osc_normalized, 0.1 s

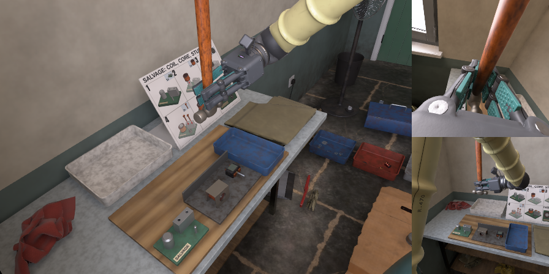R 627 99 389, -25 94 -24, 97 26 0, 17. Camera 100 297 718, 74 -26 -62, -39 -92 -8

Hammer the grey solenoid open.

[0.001, 0.000, -0.263, 0.000, -0.001, 0.014, 0.49]
